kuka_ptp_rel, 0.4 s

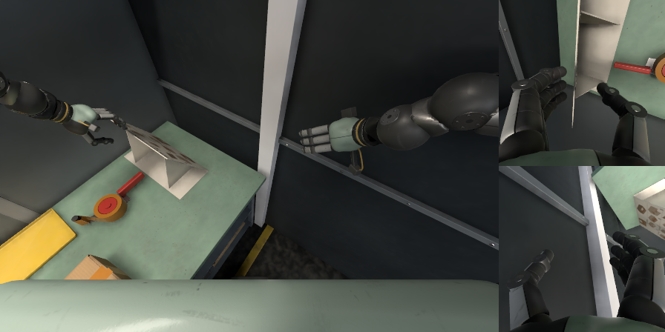R joints 122 66 -121 139 -51 -23 47, 517 -205 405, 61 25 -75, -33 94 4, 92, tips 0 -56 145, 23 54 147, 0 54 147, -23 54 146. L joints 96 71 -103 80 -56 15 69, 621 477 319, 39 -28 -88, -72 50 -48, 47, tips 0 33 145, 23 -31 147, 0 -32 147, -23 -31 146. Torso joints 906. Base. Head 0 55. Camera 128 1 822, 57 0 -82, 0 -100 0

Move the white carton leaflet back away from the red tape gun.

R: GRIP(91.8)
L: PTP_REL {A1 -0.26, A2 -1.99, A3 0.52, A4 -2.90, A5 0.22, A6 0.98, A7 -0.36}
L: GRIP(47.3)
